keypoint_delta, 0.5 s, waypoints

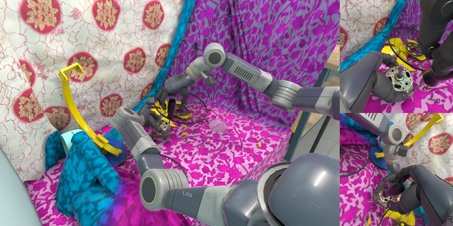R 3 488 713, -12 99 9, -99 -11 -10, 47, tips 15 16 124, 24 78 125, 6 78 125, -10 40 66, -21 39 60. L -53 614 753, 62 76 18, 27 0 -96, 68, tips 15 -6 125, 24 -88 125, 7 -89 126, -11 -43 56, -22 -42 51. Camera 675, -1 59 81, 100 2 0

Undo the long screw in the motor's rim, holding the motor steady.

R501499499466502443528499557t500501500i500500500m500500500l500500500 L500500500497499515505500486t504457491i499520499m500523495r500500500l501501501
